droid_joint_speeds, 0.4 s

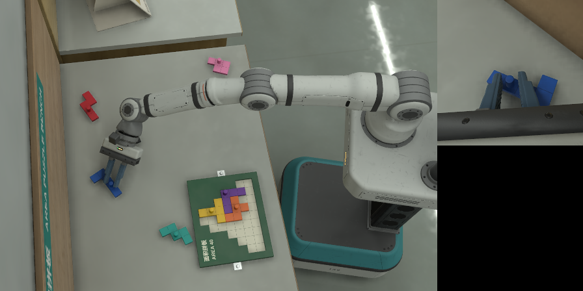R joints -6 86 34 66 58 73, 842 254 29, 20 80 -56, 97 -25 0, 22. Torso joints 588. Base. Camera 540 852 1676, 0 -42 -91, -99 -13 6

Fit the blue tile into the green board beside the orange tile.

[-0.01, 0.02, -0.02, 0.01, 0.00, -0.02, 0.81, 0.000, 0.000, 0.000, 0.000]
